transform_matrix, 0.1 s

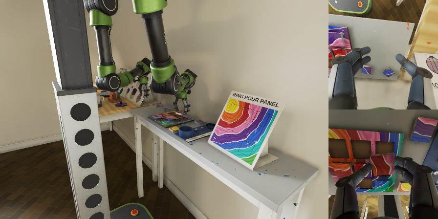R 506 108 68, 5 -4 -100, 14 -99 5, 47, tips 0 -32 145, 12 32 147, -12 32 147. L 393 421 130, 0 0 -100, 1 100 0, 56, tips 0 37 145, 12 -36 146, -12 -36 146. Base. Camera -198 -737 420, 53 79 -30, 83 -56 0
right matrix: 0.989 0.139 0.046 0.506 0.141 -0.989 -0.040 0.108 0.040 0.046 -0.998 0.068; gripper: 0.047; thumb: 0.000 -0.032 0.145; index: 0.012 0.032 0.147; middle: -0.012 0.032 0.147
left matrix: -1.000 0.012 -0.002 0.393 0.012 1.000 -0.004 0.421 0.002 -0.004 -1.000 0.130; gripper: 0.056; thumb: 0.000 0.037 0.145; index: 0.012 -0.036 0.146; middle: -0.012 -0.036 0.146
base: 0.000 0.000 0.000

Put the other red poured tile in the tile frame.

right matrix: 1.000 0.023 0.009 0.526 0.024 -1.000 -0.017 0.157 0.009 0.018 -1.000 0.062; gripper: 0.032; thumb: 0.000 -0.022 0.143; index: 0.012 0.024 0.145; middle: -0.012 0.025 0.145
left thumb: 0.000 0.037 0.146
